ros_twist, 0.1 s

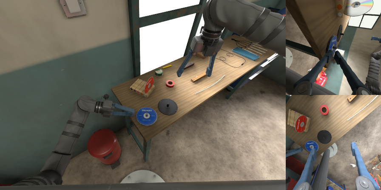R 521 -247 266, 0 0 -100, 0 -100 0, 124. L 449 56 42, 1 -94 -34, 0 -34 94, 7. Camera 97 -1 622, 64 -1 -77, -2 -100 0

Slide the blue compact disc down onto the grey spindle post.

right_twist: {linear: {x: 0.000, y: 0.000, z: 0.000}, angular: {x: 0.00, y: 0.00, z: 0.00}}
right_gripper: {position: 0.124}
left_twist: {linear: {x: 0.006, y: 0.089, z: 0.137}, angular: {x: 0.00, y: 0.00, z: 0.00}}
left_gripper: {position: 0.009}
